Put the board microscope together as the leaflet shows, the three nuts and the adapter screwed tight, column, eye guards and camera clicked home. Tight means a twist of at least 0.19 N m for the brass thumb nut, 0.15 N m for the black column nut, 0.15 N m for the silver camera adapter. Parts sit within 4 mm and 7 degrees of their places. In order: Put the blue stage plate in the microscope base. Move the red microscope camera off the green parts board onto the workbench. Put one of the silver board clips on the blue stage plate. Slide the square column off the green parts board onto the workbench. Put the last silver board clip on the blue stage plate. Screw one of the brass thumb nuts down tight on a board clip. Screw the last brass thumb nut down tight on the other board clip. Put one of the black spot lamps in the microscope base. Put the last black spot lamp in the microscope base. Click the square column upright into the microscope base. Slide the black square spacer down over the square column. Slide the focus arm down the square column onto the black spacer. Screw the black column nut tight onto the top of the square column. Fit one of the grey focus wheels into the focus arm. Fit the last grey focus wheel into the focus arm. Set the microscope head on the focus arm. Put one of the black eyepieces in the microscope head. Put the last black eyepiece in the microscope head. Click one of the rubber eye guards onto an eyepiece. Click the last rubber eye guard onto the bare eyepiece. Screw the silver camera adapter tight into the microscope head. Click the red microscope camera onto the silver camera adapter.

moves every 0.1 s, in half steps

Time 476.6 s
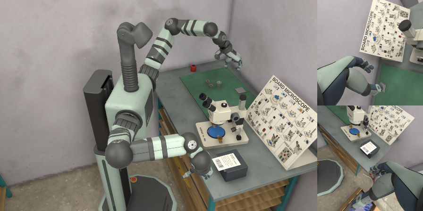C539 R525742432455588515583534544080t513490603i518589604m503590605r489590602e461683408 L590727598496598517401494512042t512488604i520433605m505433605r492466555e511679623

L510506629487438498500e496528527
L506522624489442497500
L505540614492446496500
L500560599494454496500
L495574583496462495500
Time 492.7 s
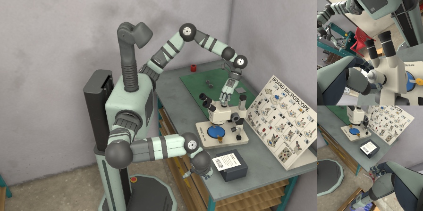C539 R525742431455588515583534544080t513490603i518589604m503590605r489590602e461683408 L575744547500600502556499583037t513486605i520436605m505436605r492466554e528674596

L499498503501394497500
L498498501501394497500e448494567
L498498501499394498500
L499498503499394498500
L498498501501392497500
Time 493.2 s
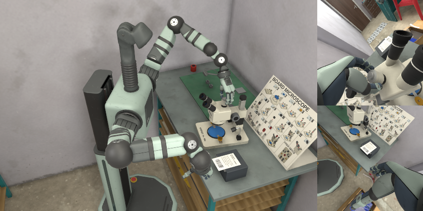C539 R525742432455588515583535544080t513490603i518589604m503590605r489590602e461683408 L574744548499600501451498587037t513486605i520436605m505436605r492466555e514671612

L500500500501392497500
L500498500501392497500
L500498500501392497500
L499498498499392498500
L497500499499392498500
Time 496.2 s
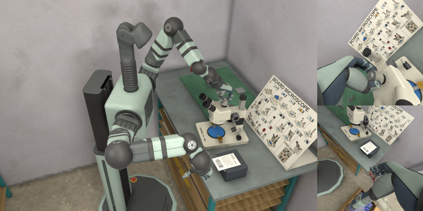C539 R525742431455588515583534544080t513490603i518589604m503590605r489590602e461683408 L574745547500600499405500470025t514480604i520442605m505442605r492466551e510657575

L499500503499610503500t501478493i499510497m500509497r500500498
L501498502498610501500t501477493m500509497r500500498
L501498502498610501500r500500498
L501498502500610500500r500499498
L501498502500610500500
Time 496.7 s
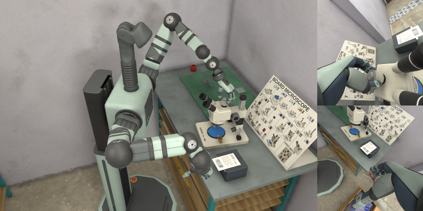C539 R525742432455588515583534544080t513490603i518589604m503590605r489590602e461683408 L574745547499600500425499566025t514480604i520442605m505442605r492465548e510665607

L500498500499610503500
L500498500499612503500
L500498500501612502500r499499499
L500498500501610502500
L497498499501610502500
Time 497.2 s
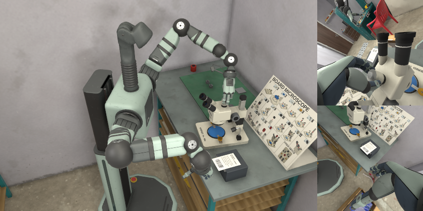C539 R525742432455588515583534544080t513490603i518589604m503590605r489590602e461683408 L575745548499600502508498600025t514479605i521442605m505442605r491464547e521672606

L497498499501610502500
L497498499501610502500
L497498499501610502500
L497498499501612502500
L496498499501612502500t499479493i498511497
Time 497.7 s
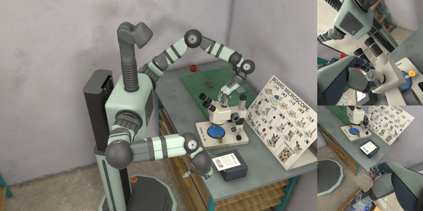C539 R525742431455588515583534544080t513490603i518589604m503590605r489590602e461683408 L575745547501600501594499534025t514479604i521441605m505441605r491464547e534676583

L496498501503610501500
L496498501503610501500e502508401
L496498501503608501500
L496498501503592501500
L496498501503570501500
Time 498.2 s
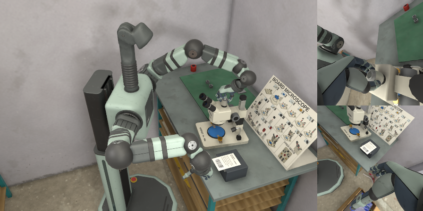C539 R525743431455588515583534544080t513490603i518589604m503590605r489590602e461683408 L575745547501600501583500444025t513479604i520441605m505441605r491464547e533677559

L497498503501540502500
L497498503500514500500
hold
hold
hold
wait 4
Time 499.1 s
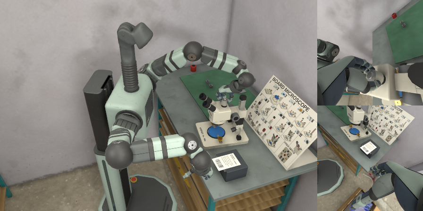C539 R525743431455588515583534544080t513490603i518589604m503590605r489590602e461683408 L574745547501600501576500435025t513479604i520441605m505441605r491464547e531677554

L495498504500496500500t500489497i499506499m500505498
L495498504500490500500t500499500i500501500m500501500
L497498503500476500500t500501500i500499500m500499500
L497498503500458500500i500499500m500499500
L497498503499430498500i500499500m500499500
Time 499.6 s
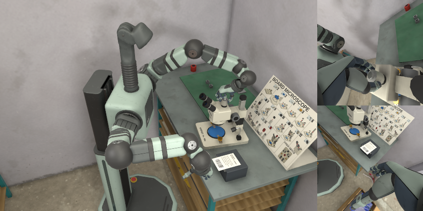C539 R525743431455588515583534544080t513490603i518589604m503590605r489590602e461683408 L574745547501600502590500456029t513481605i520440605m505440605r491464547e533677560

L499500503499404498500t501500500i500499500m500498500
L499500504497392499500t501504500i500495500m500495500
L497498505497390499500t500505500m500496500r500501504
L497498503499392498500t500504500m500498500
L496498501499392498500i499500500r500500505
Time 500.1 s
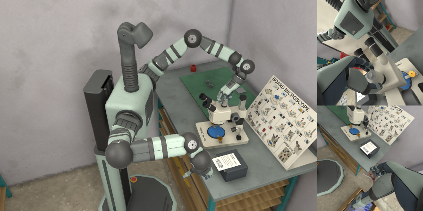C539 R525742432455588515583535544080t513490603i518589604m503590605r489590602e461683408 L574745548501600502590499544037t513485605i520435605m505436605r491465550e533676583

L496498501499390498500t499500500r501501505
L498498501499390498500i500501500
L499498503499390498500t500499500r500501503e452492585
L499498503499392498500
L499498503499392498500r500500501
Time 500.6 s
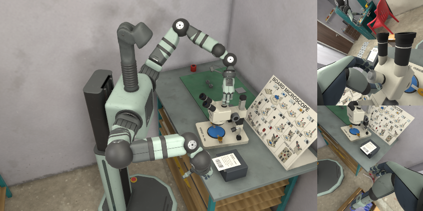C539 R525742432455588515583534544080t513490603i518589604m503590605r489590602e461683408 L574745548500600501497499600037t513485605i520436605m505436605r491466555e520673607

L498498501499390498500
L497498499501390497500
L499498498501390497500
L500498500499390498500
L501500502499390498500
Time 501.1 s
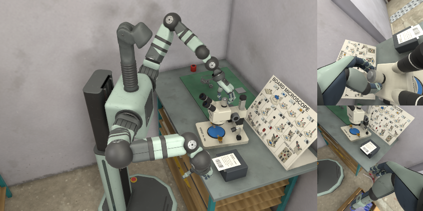C539 R525742431455588515583534544080t513490603i518589604m503590605r489590602e461683408 L574745548499600501418499557037t513485605i520436605m505436605r492466555e510665607

L500500500499390498500
L499498498499388498500e505464372
L497498499500388500500
L498500501500390500500
L499500503499390498500
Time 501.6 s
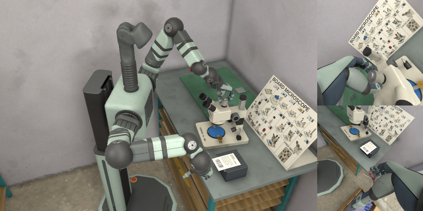C539 R525743431455588515583534544080t513490603i518589604m503590605r489590602e461683408 L574745547499600500414499449037t513485605i520436605m505436605r492466555e510657574

L499500503499392498500
L498500501499408498500
L498500501500428500500
L497500503500460500500
hold
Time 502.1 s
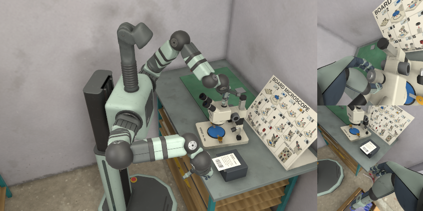C539 R525743431455588515583534544080t513490603i518589604m503590605r489590602e461683408 L574745547501600499462500407037t513485605i520436605m505436605r492466555e516663555

hold
hold
hold
hold
L501500502
